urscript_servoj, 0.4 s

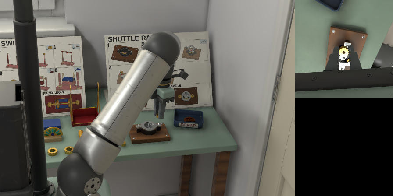R joints -28 42 39 91 -30 58 -120, 366 461 81, 0 0 -100, 28 -96 0, 18. Torso joints 398. Camera -40 -990 995, 21 85 -49, 98 -22 4
servoj([-0.4929, 0.7392, 0.6834, 1.5870, -0.5235, 1.0063, -2.0898])
rq_move(214)
set_torso([0.398])

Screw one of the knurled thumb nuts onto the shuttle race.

servoj([-0.3952, 0.7914, 0.8213, 1.6223, -0.6544, 1.0249, -2.6586])
rq_move(255)
